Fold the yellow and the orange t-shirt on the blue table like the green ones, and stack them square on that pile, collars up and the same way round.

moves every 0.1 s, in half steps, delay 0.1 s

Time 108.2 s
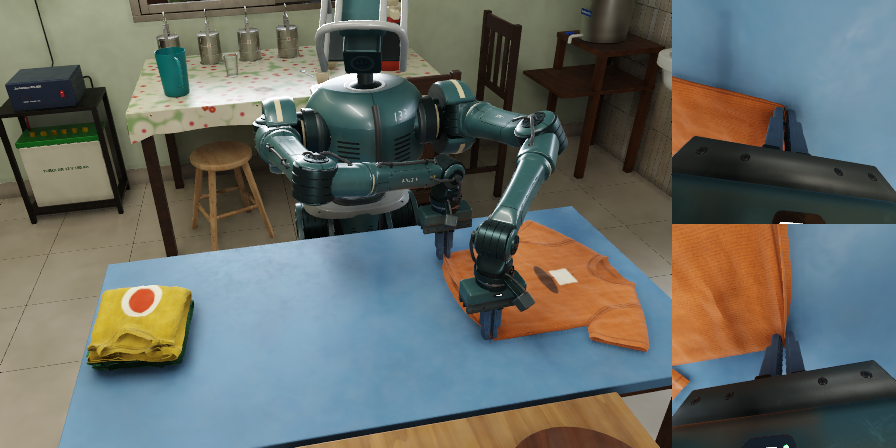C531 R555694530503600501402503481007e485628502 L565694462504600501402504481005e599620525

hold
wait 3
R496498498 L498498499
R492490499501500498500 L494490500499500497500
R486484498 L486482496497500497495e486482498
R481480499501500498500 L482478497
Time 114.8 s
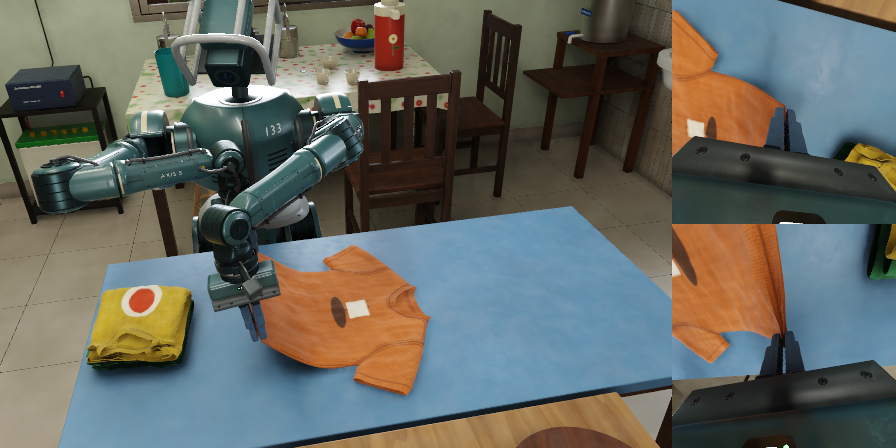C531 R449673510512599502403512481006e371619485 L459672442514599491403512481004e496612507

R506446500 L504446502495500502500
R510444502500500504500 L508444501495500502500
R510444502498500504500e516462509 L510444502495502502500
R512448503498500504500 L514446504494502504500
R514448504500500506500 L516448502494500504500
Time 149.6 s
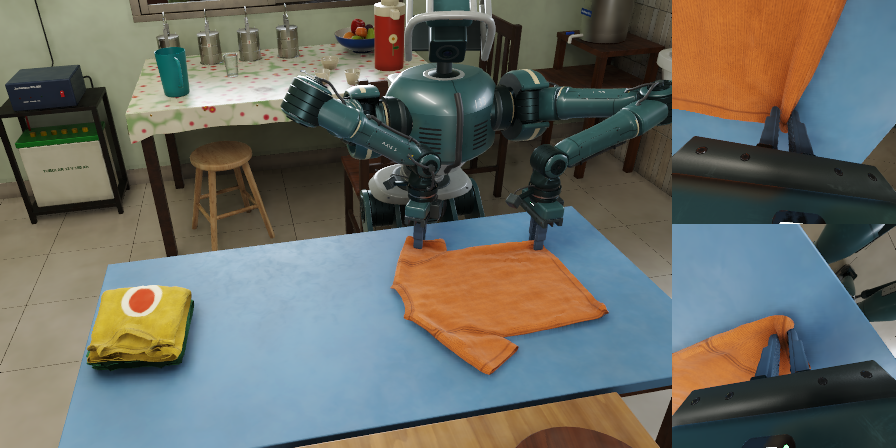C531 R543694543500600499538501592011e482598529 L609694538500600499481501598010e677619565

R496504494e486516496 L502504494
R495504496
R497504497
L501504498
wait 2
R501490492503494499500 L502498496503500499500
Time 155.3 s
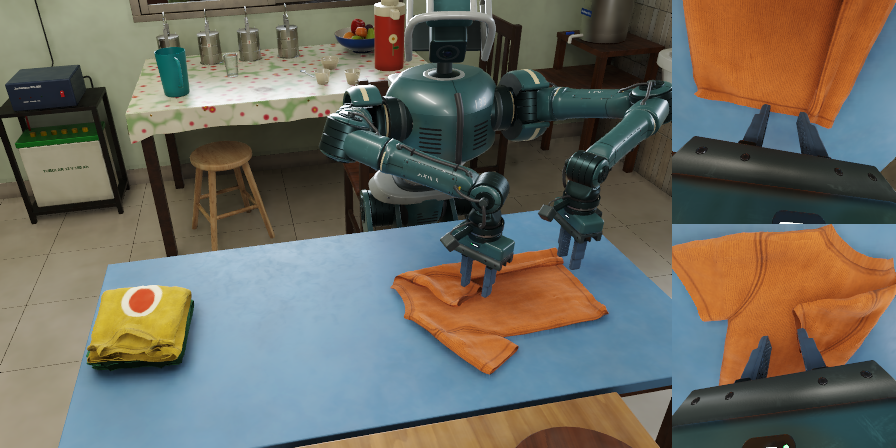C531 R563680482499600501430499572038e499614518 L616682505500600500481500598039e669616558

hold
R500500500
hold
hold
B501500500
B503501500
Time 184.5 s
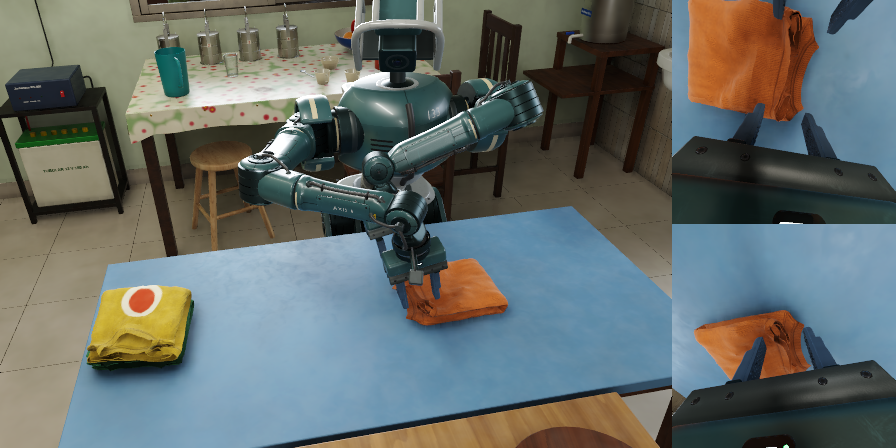C531 R535682475517598512404519482053e459627503 L528682505523595478404519481053e585604529

hold
R503500499499500502510 L502500501501500503511
R508500497 L505500504505498504500
R511504494499500502500 L506504507505498504500
R511510494e517494496 L504510506504500502500
R508518497e512500496 L501518503
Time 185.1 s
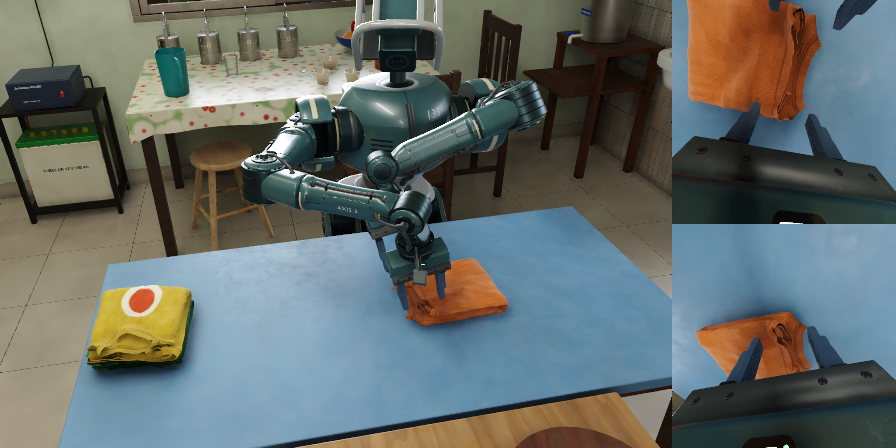C531 R536682475516598512403518482063e461627503 L529682506521596481403518481064e587604529

R503526499 L500526500
R500532500 L500530500
R500528500 L500528500
R500524500 L500524500
R500522500 L500520500
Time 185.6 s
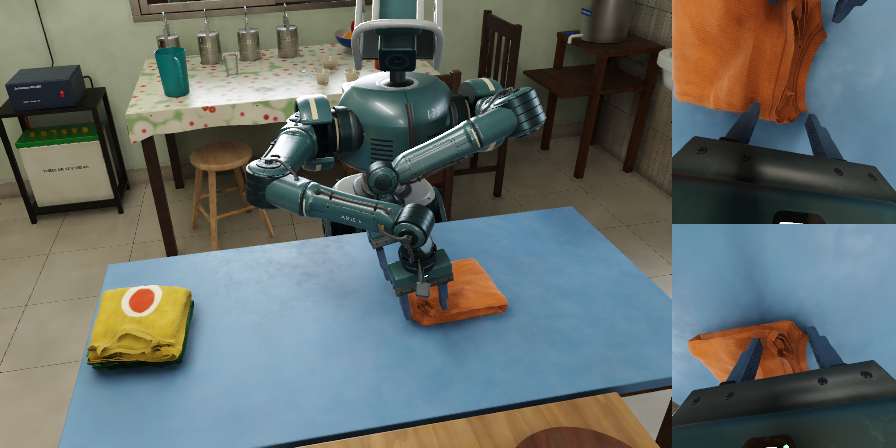C531 R537688474516598512403518482063e462630502 L529688506521596481403518481064e587607527

R500518500 L500516500
R500514500 L500512500
R500508500 L500508500
L500504500
hold
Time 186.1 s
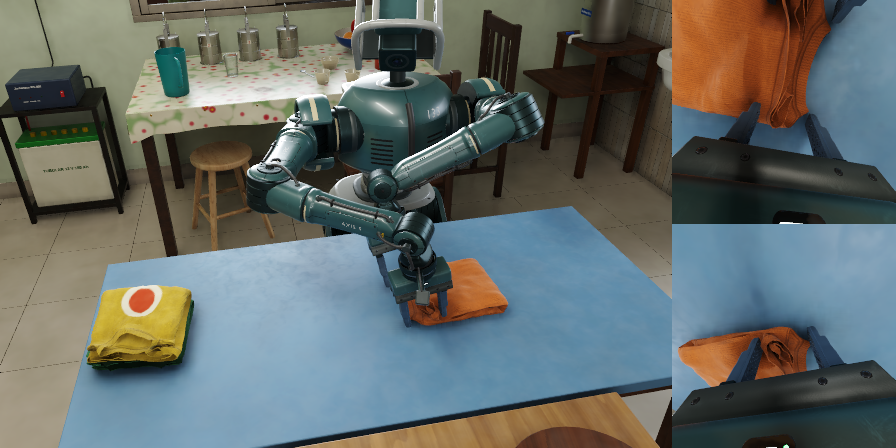C531 R537692474516598511403518482063e462632502 L529692506521596481403518481064e586609527

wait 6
R500506500502498501496 L503504499500500500495
R502506501502498501491 L506504500500500500490
R506506500500500500500 L508504501
R510506502501500498493 L508504501501500498493
R510506502 L508504501
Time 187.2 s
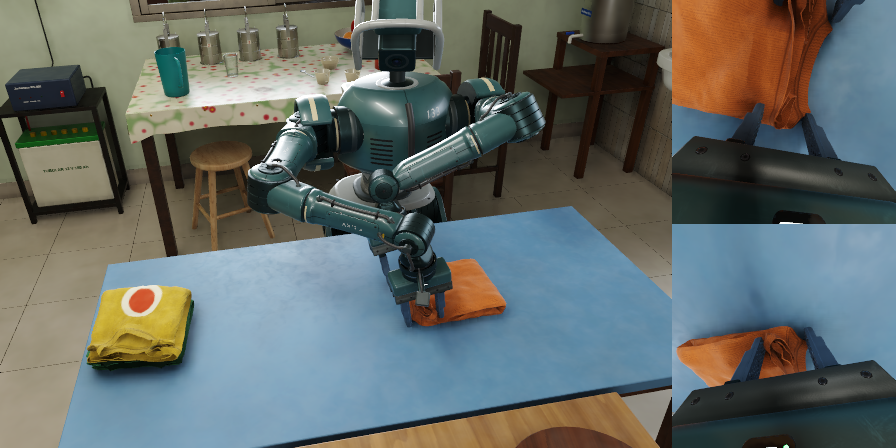C531 R537693474515598512403517482055e463632502 L530693507520596481403517481054e587609527

R510506502501500498494 L508504501500500500494
R512506503 L508504501
R512506503501498498494 L509502499501500498495
R510506502 L509504499
R508506501501500498494 L508504501501500498494
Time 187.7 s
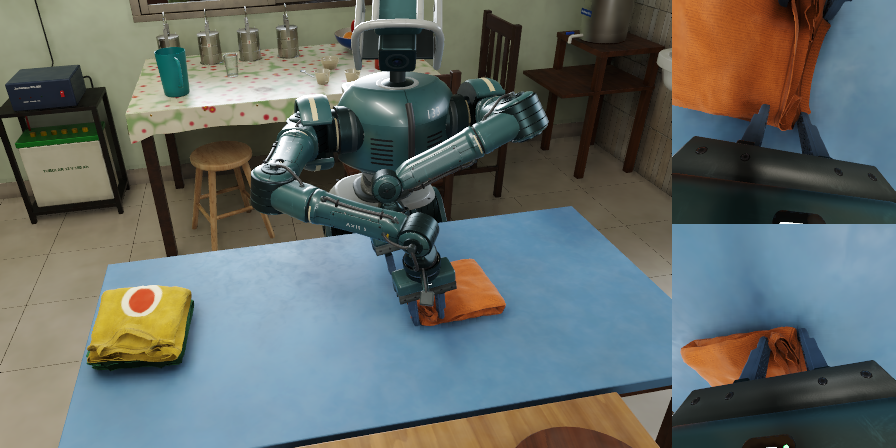C531 R539693475515598512403517481040e465632502 L531693507520596481403517481040e588609527

R510506502500500496500 L508504501
R507506503 L508502501502500496500
R506506502
hold
hold
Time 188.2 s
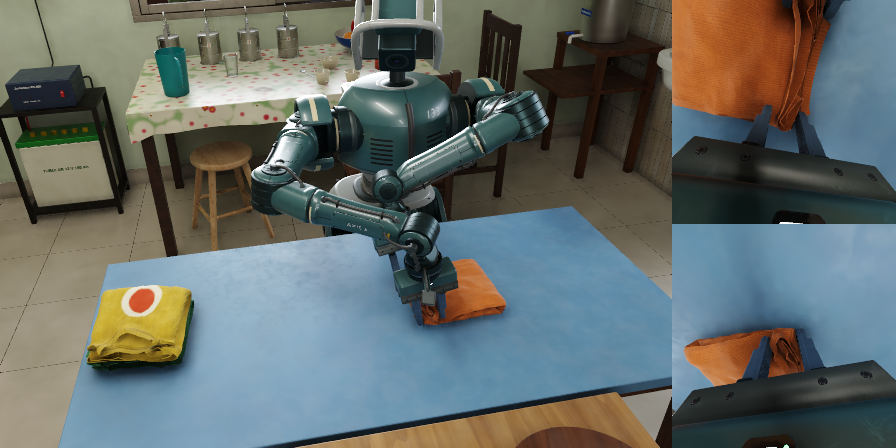C531 R540693475516598511403518481036e465632502 L533693507522596481404519481034e588609527

R506506502502500494494 L504502500502500496495
R508506501504500491490 L506502500501500492490
R510506502503500488500 L506502500502500490500
R510506502502500486492 L506502500503500488494
R509506504503498482500 L506502500502500484500
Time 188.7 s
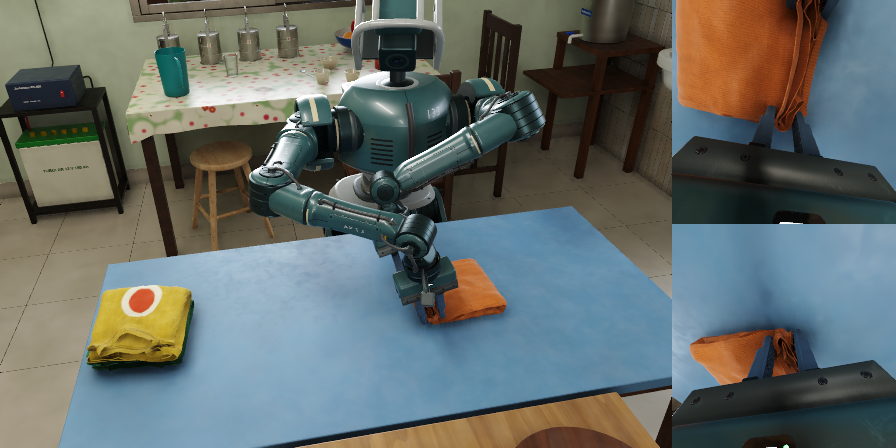C531 R541693475522597513405524482023e463633502 L534693507528594482405525482021e587609527

R507506503505498483494e479510504 L506502502503500482494
R509508504503500488500e490506502 L506502500503500488500
R510508502502500494492 L506504500502500496492
R510508502501500498492 L508504501500500500492
R504508502500500500494 L506502502500500500495
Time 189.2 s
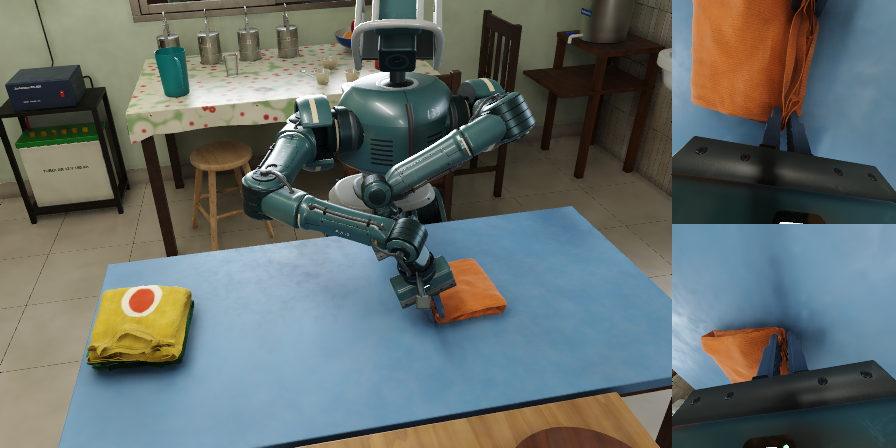C531 R543693475532594515408534482011e460635503 L535693508537592484408534482010e582610527

R502506501500500500495 L502504501502500501495
R502508501502500501495
R500508500502500501495
L502504501500500500500
hold
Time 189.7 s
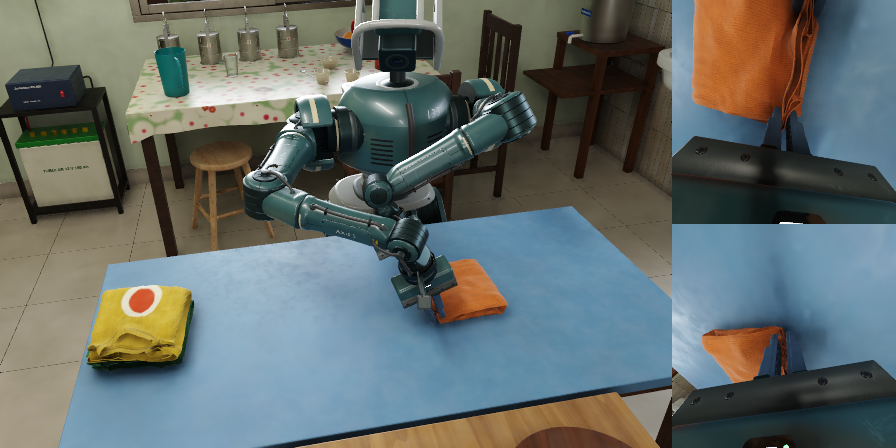C531 R544693476532593515408535482009e460636503 L536693508537592484408534482008e582609527

hold
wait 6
R500496500499500502500 L500494500
R502486501498500504500 L502484501501500503500
R503478499498500504500 L504478502500500504500
R504474500498500504500 L504474502500500504500
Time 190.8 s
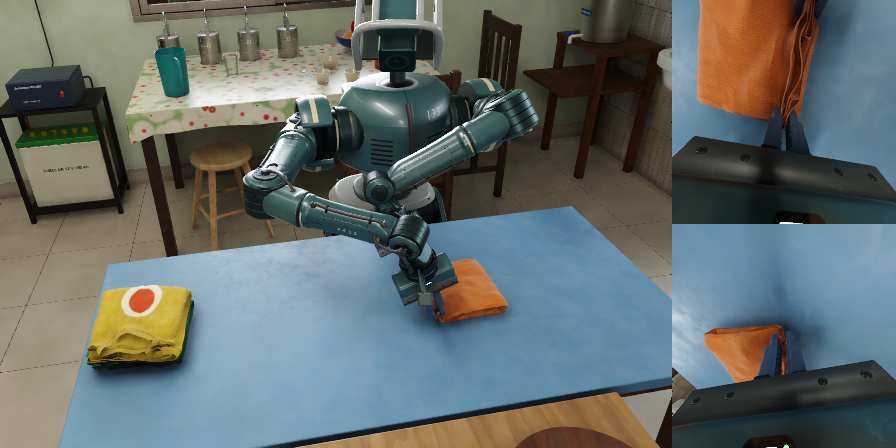C531 R544691476531594515407533482008e460635503 L536690508536592484407533482008e583608527

R504472500498500504500 L504474502498500504500
R504474500500500504500 L504474502498500504500
R504476500500500504500 L504478502500500504500
R504482502 L504482502
R502490501499500502500 L503490499
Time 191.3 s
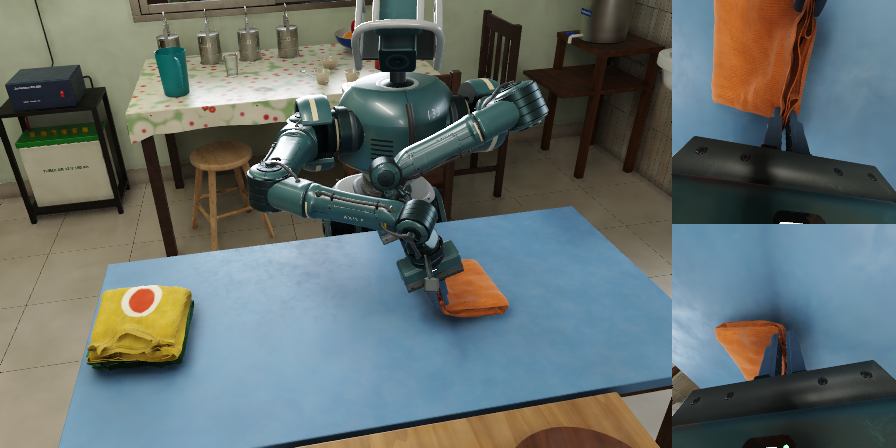C531 R545684476527595514406530482008e463631502 L537684508532593483406530482007e588604529

L500496500500500500500
L500500500
hold
hold
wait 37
R504492500499500502500 L504492502499500502500e507488505
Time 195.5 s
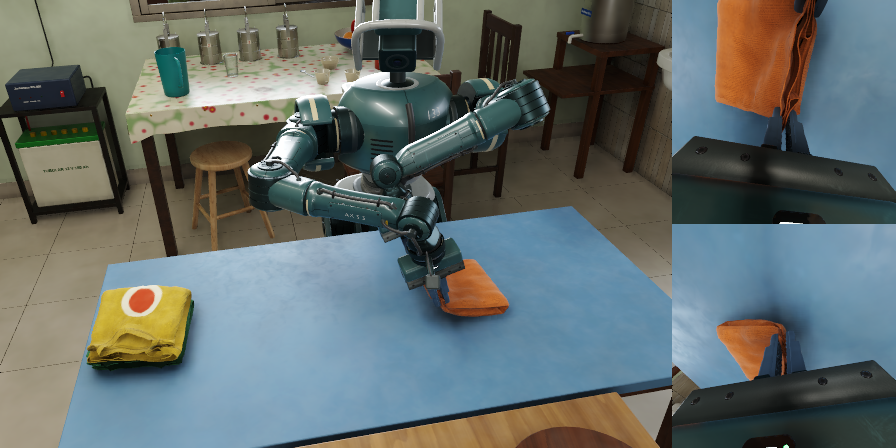C531 R545683476527595514406529482008e463630502 L537683508532593484406529482007e589604529

R508482501498500504500 L506484500498500504500
R510476502498500506500 L510478502500500506500
R508476501500500506500 L510476502500500506500
R508476501500500504500 L508476501500500506500
R508474501498500504500e515478500 L508474501500500506500
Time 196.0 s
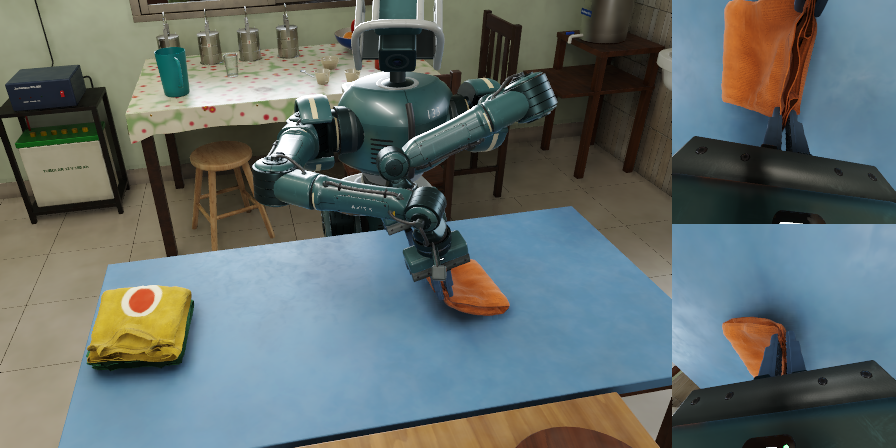C531 R547679476523596513405525482008e467627502 L539679508529594483405526482007e593600531

R508474501498500506500e517476501 L508474501500500506500
R508474501499500508500e522480500 L509474504500500506500
R508472501499500508500e521480502 L507472503500500506500
R507470503500500506500e521478502 L508470501498500506500
R504470502500500506500 L506470502498500506500
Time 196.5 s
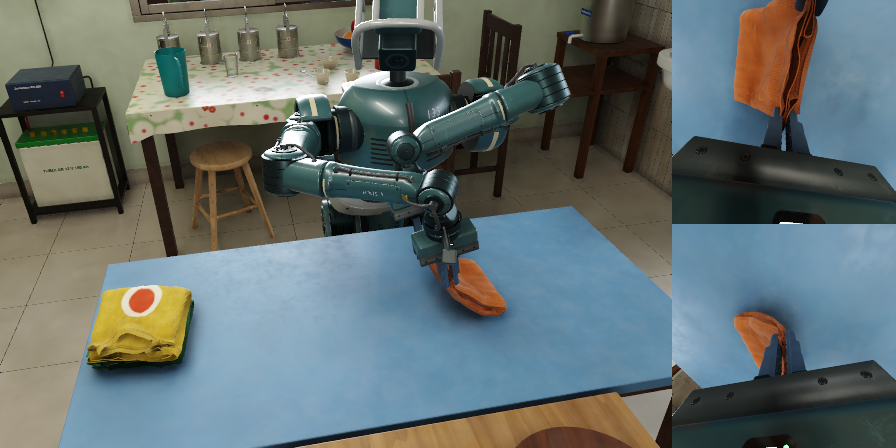C531 R549673477519597512404521482008e471622502 L541672509524595482404520481007e599597533

R504470502499500508500 L506470502500500506500
R504468502497500507500 L506470502499500508500
R504468502499500508500 L504470502499500508500
R502468501499500508500 L501468503499500508500
R499470502499500508500 L501468503499500508500
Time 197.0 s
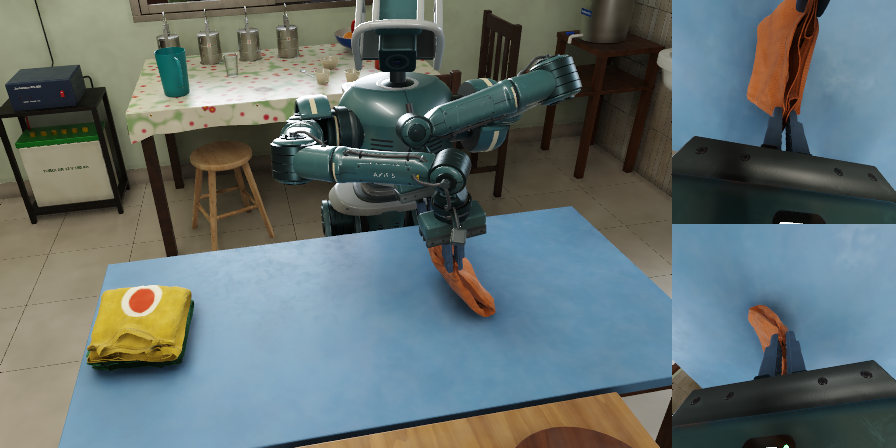C531 R550663477511599511403513481008e476617503 L543663510517597480403513481007e606594536

R497468503498504510500 L503468503499504508500
R493468501498508510500 L503470503499508508500
R488470502498514510500 L505470504500516511500
R482470501498520510500 L507470505500522511500
R478470502500526511500e496472509 L507470505500524511500
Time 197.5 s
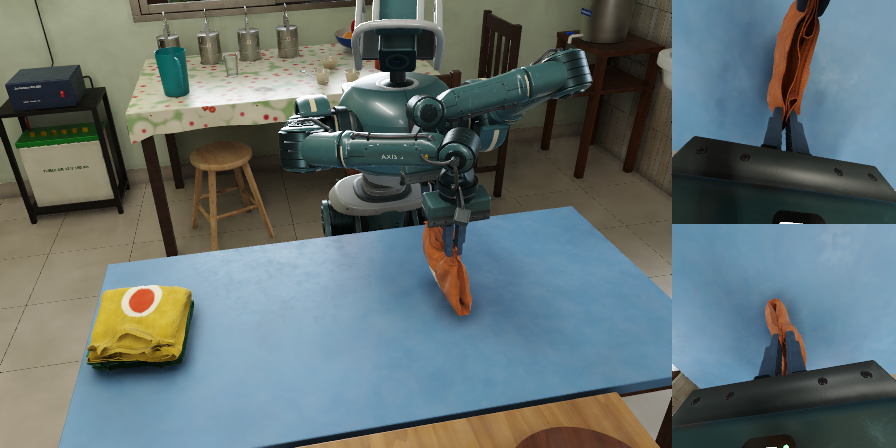C531 R549655478504600509401505487008e480611505 L544655510508597478401505487007e612592540

R475470503501528509500 L506472507501526509500
R472472506500528506500 L506474507501528507500
R469472507500530504500 L505472504500530504500
R466472508501532503500 L503472503499532502500
R468474510501532503500 L501474503502532501500
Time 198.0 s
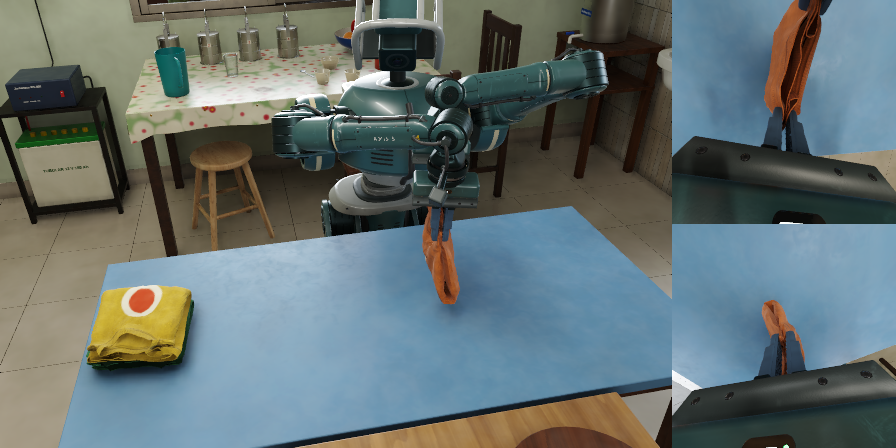C531 R542647479499600509401498513008e476606507 L545647512495597478401497513007e622594542

R465476511501532503500 L501476503502532501500
R462476512501532503500e464482513 L499476502501532503500
R461476516501534503500e461482516 L497478501501534503500
R460478518501534503500e459484515 L496478500501534503500
R458480517502534501500 L492480499501532503500
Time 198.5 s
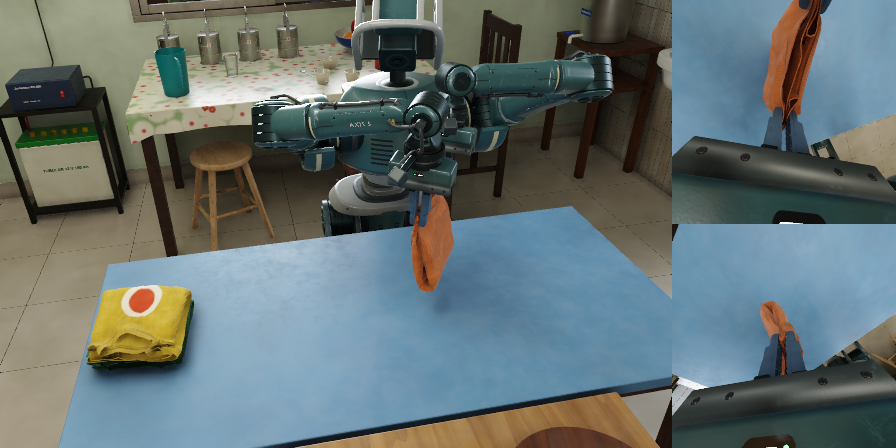C531 R532640482500600510409496542008e466601509 L545640512487597481409496542007e625596543

R457482519502532501500 L489482500502532501500
R457484521503532503500 L487484499502532501500
R456482523503532503500 L485484500502532501500
R458484524502532501500 L483486499502532501500
R458486524502530501500 L481486499502530501500
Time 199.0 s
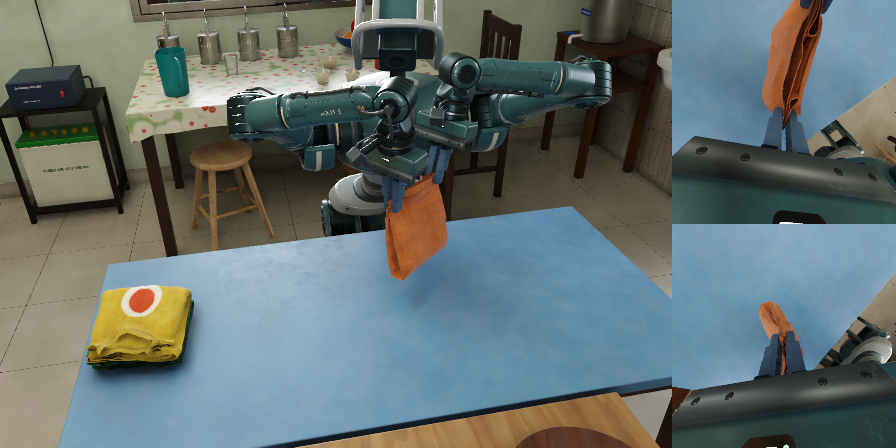C531 R520635488502599512426493567008e454599514 L542635512480597488426493567007e624598540

R457488525502528501500e457492525 L478488500502528501500
R457488525502528501500e456492527 L478488502501528503500
R457490525502526501500e459498526 L476490501501526503500
R459492526502524501500e460502524 L476492501502524501500
R460492524502522501500e461502525 L473494502502524501500
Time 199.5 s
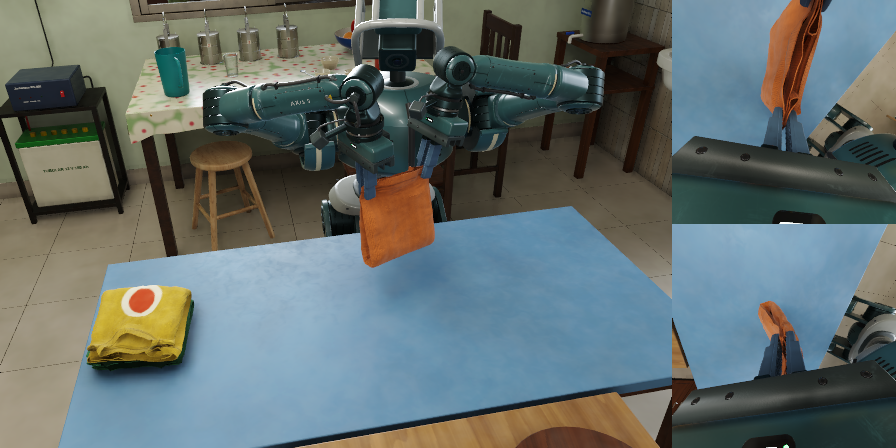C531 R509632494505599512447492584008e442598520 L536632512476597495447492584007e619600537

R461492525502522501500 L472494504502522501500
R461494525502520501500 L471496503500520500500
R462496523502518501500 L470496505500518500500
R462496523502518501500 L472496506502516501500
R465498522502516501500 L472496506502516501500
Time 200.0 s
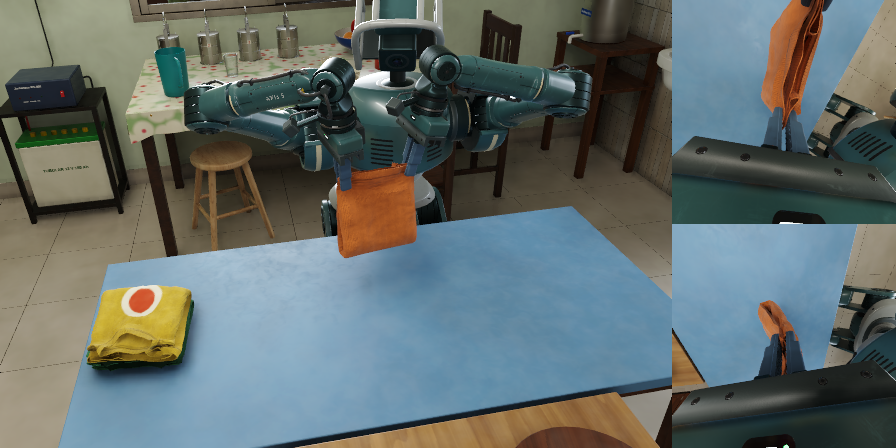C531 R498630501507599512464491593008e431600527 L529630513475597500464491593007e611601534

R467498521502514501500 L472498504500514500500
R471498518502512501500 L474500504500512500500
R483498510 L485500505
R494500504
R500500500
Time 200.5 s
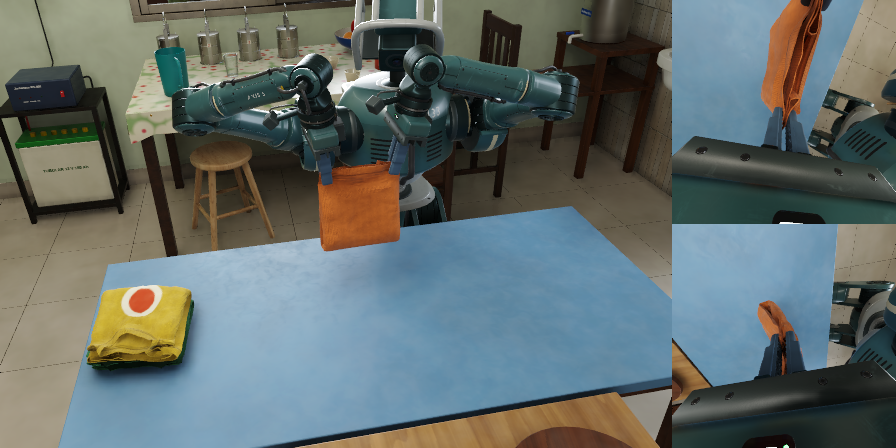C531 R490630506508599513475490596008e424602532 L522630514475597504475490596007e604601532

hold
hold
hold
hold
hold
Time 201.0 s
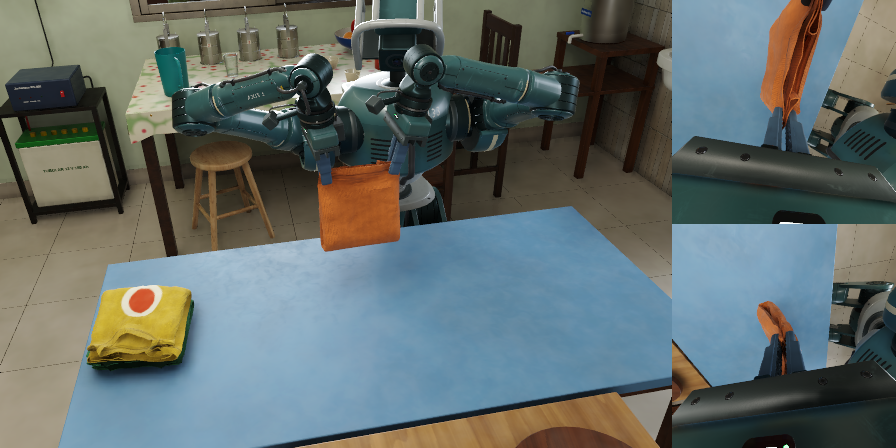C531 R490630506508599513475489596008e424603532 L522630514475597504475490596007e605601532

hold
hold
hold
hold
hold
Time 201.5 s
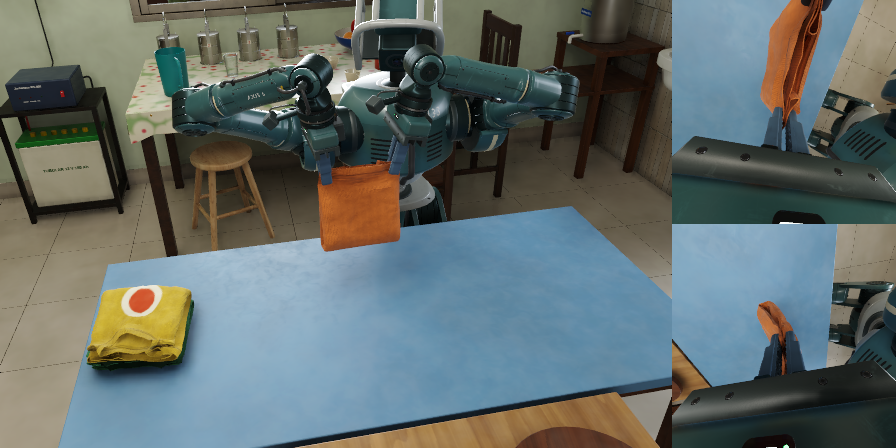C531 R490630506508599513475489596008e424603532 L522630514475597504475490596007e605601532

B500498500
B500495499
B501491498
B501488497
B501485497
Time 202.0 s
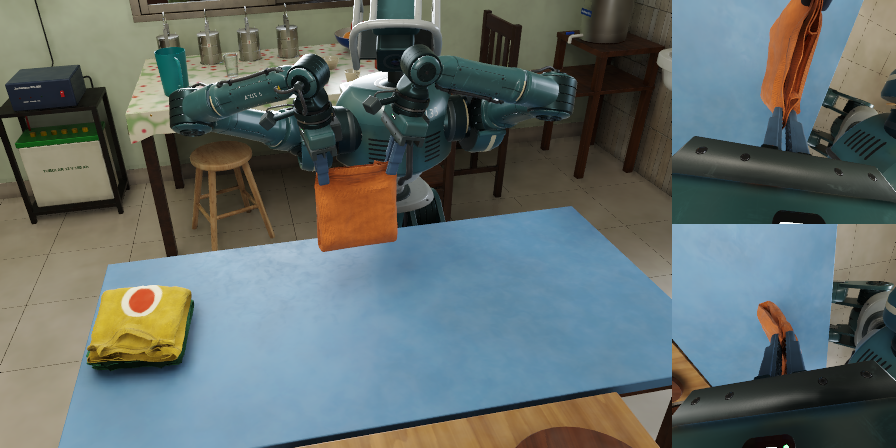C531 R488630505508599513475489596008e422603532 L520630514475597504475490596007e603601531

B501482497
B502478496
B502476495
B502473495
B502471495
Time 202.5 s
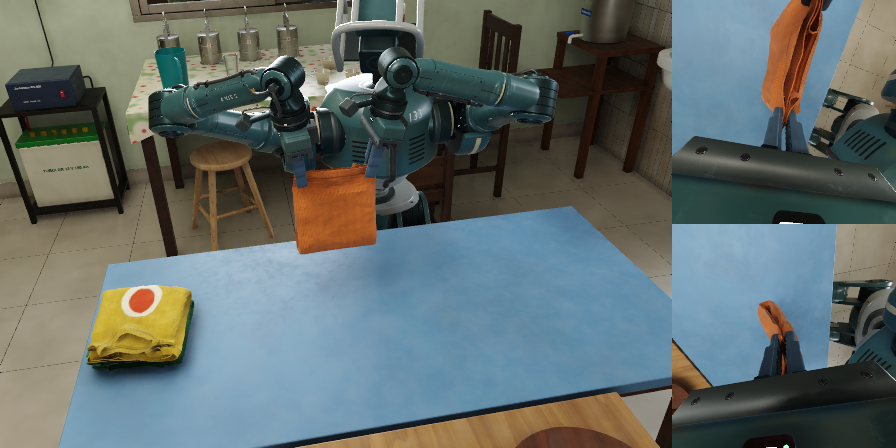C531 R477630503508599513476489597008e411603531 L509630511475597504476490597007e591601527

B502469494
B502467493
B503465493
B503464493
B503462493
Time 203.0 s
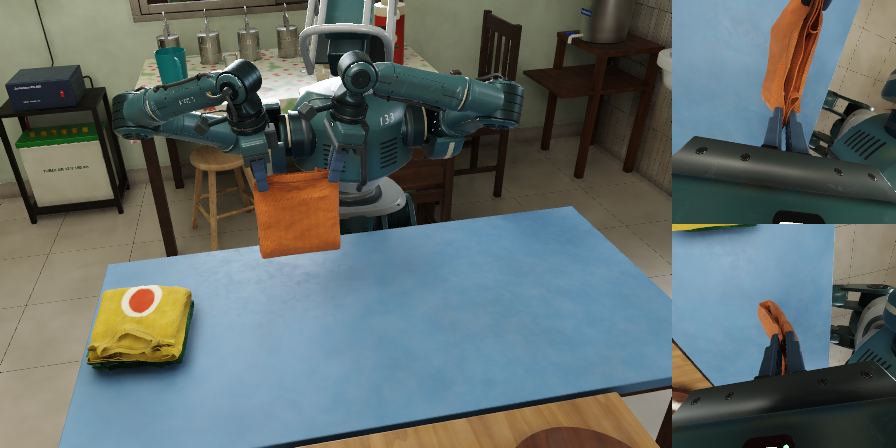C531 R458630500508599513479489597008e393603529 L490630507475597505479490597007e573601522

B503461493
B503461492
B502461492
B502461492
B503461493
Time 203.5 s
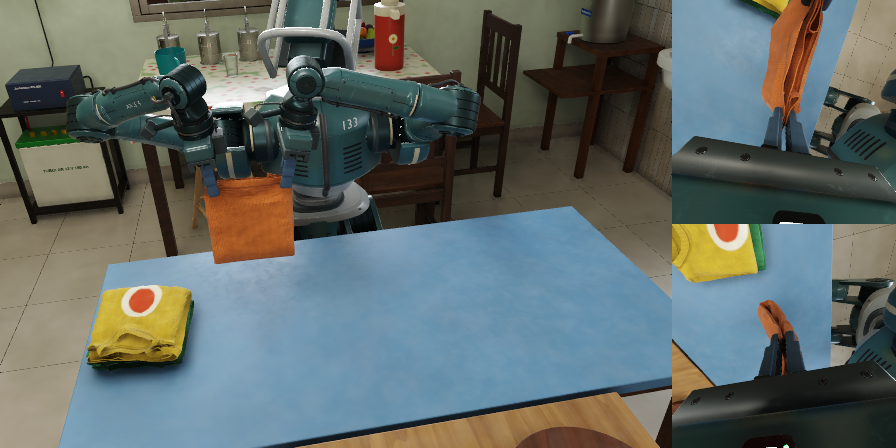C531 R434630497509599512481489598008e371603528 L467630503476597506481490598007e550601515

B503461493
B503462493
B503463492
B502464493
B502466493
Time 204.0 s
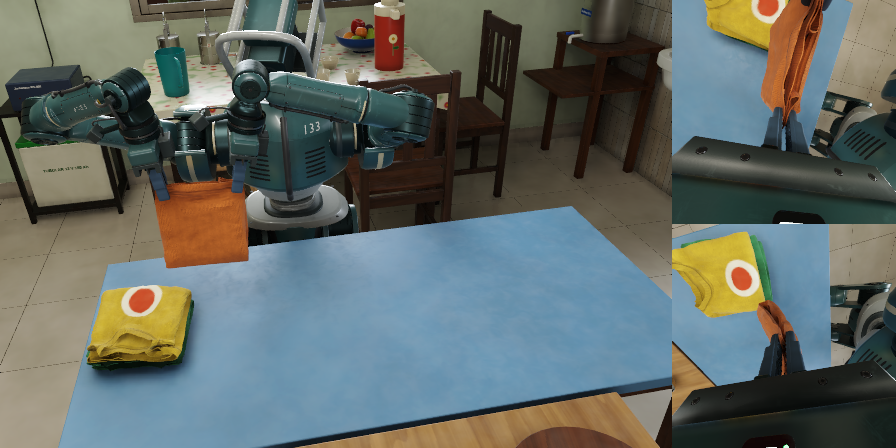C531 R414630495509599512484489598008e348603527 L446630500476597506484490598007e528601510

B502468494
B503470494
B502472495
B502474495
B501477496
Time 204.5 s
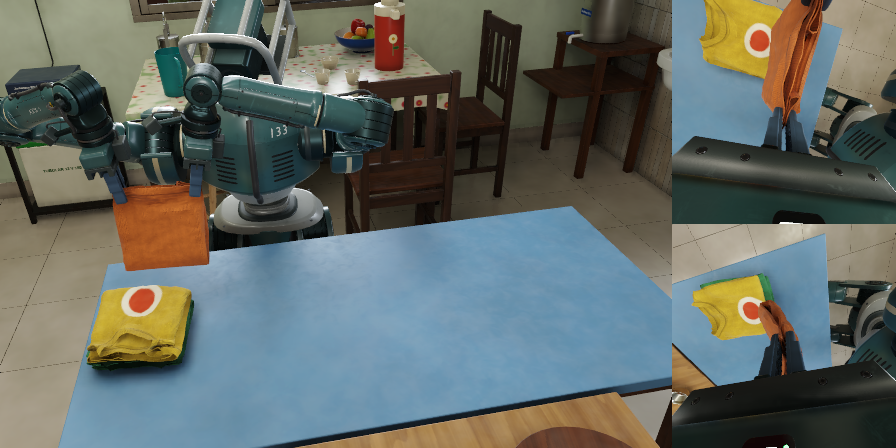C531 R392630493509599512486489598008e330603527 L425630498476597507486490599007e509601505

B501481496
B501484496
B502486497
B501489498
B501493499
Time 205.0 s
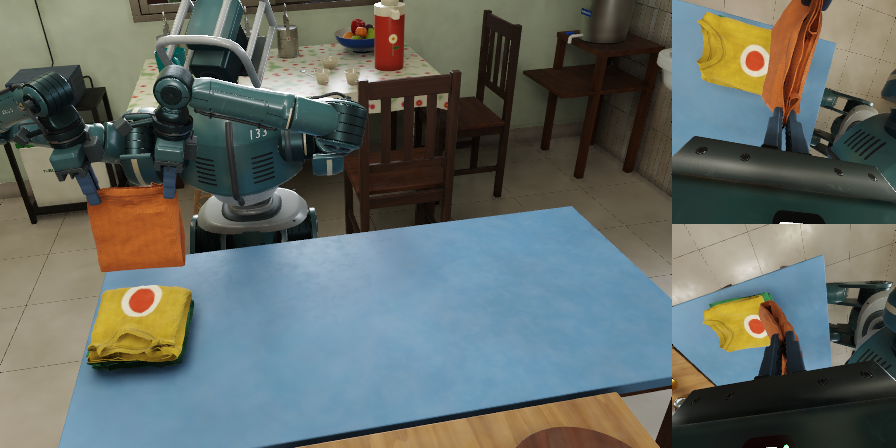C531 R381630493509599512488489599008e319603527 L414630497476597507488490599007e498601503

hold
hold
hold
hold
hold
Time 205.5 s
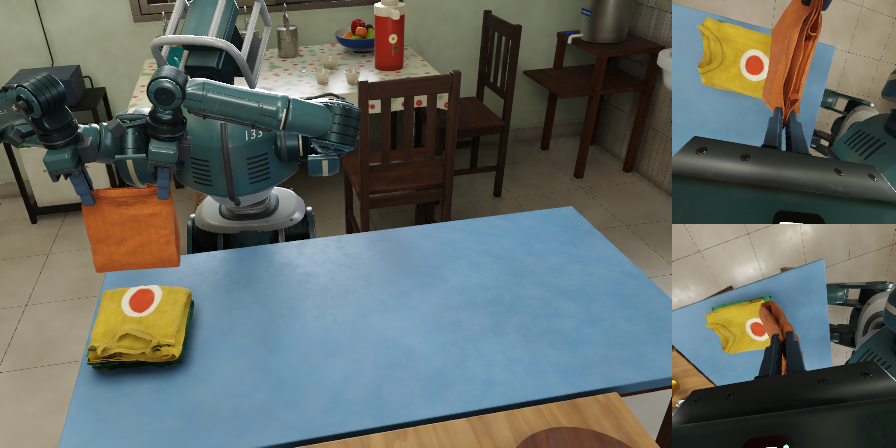C531 R379630492509599512488489599008e318603527 L412630496476597507488490599007e496601503

hold
hold
hold
hold
hold
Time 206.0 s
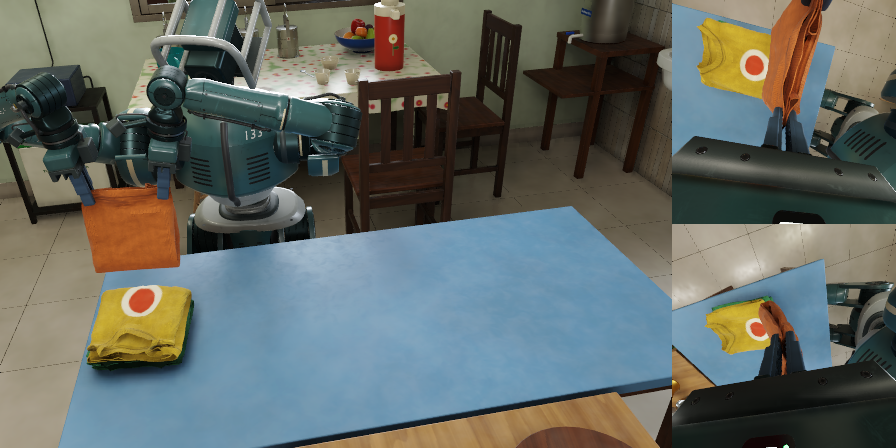C531 R379630492509599512488489599008e317603527 L412630496476597507488490599007e496601503

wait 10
R500508500504502502500 L500508500504502500500
R501516503506502502500 L500518500507502499500
R502522501508502501500 L501524498509502499500
R500524500509500499500 L502524501508500501500
R500524500509500499500 L502524501508500501500
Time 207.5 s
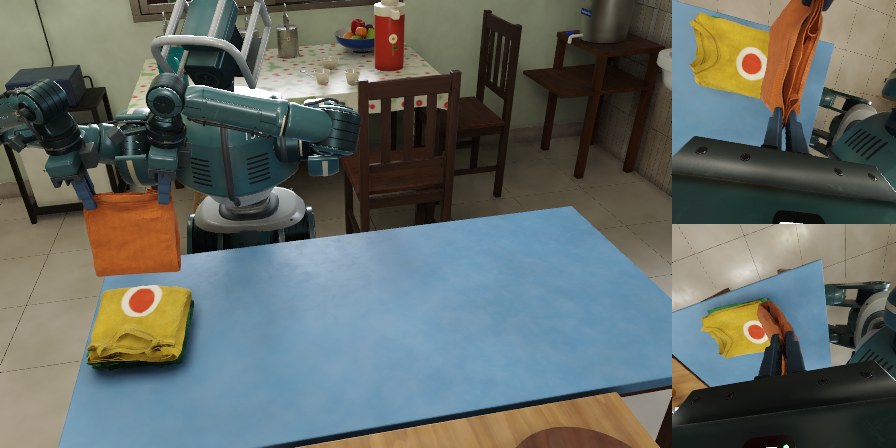C531 R379632492508599514489487598008e318603526 L412632496476597511489486598007e496603501

R499524502508500501500 L502524501510500502500
R499524502510500502500 L502524501511500500500
R500524500510500502500 L500524500509500499500
R502522496508502501500 L500522496508502501500
R502520490506502500500 L502520490506502500500
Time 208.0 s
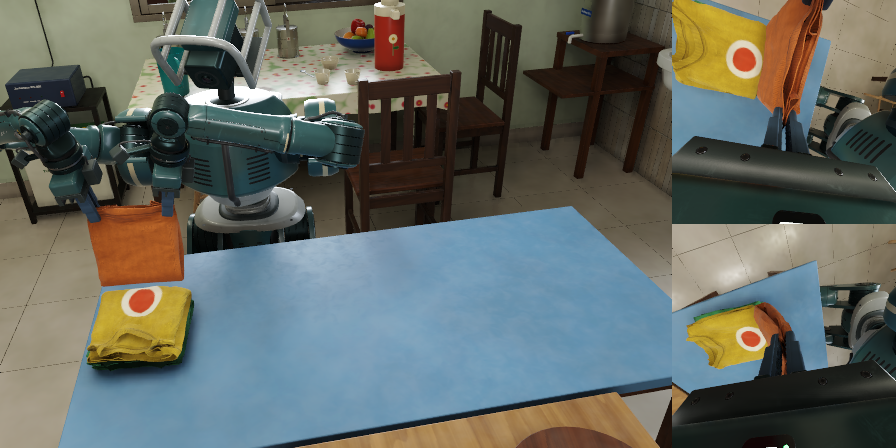C531 R379640493508597524489477597008e318606524 L412640496475595520489477597007e497609499

R503518477506500500500 L505520478506500500500
R502516464508500501500 L504518465506500500500
R504516454e525496471 L506516455506500500500
R505516452504500502500e527494472 L505516452506500500500
R504516454504500502500e526498474 L506516455
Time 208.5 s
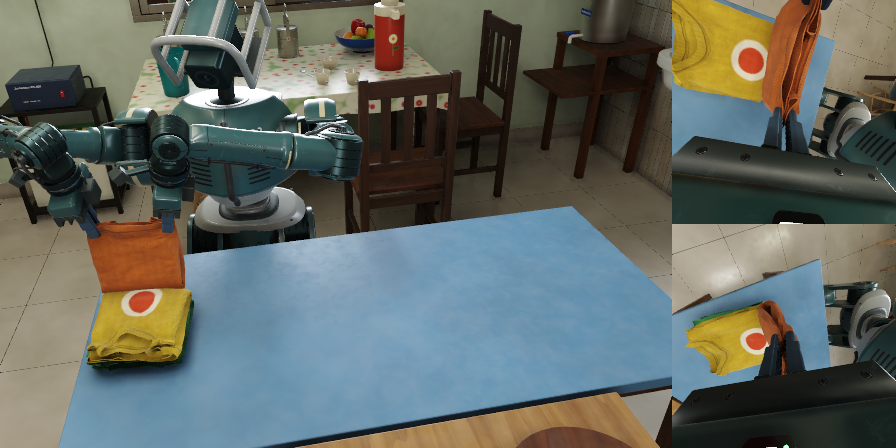C531 R380645485507595530490471595008e322607518 L413645489474593526489471595007e496614498

R502518458 L505518457
R503520462 L505520463
R503520467 L503520467
R504520469 L504520469
R503518471 L503520471
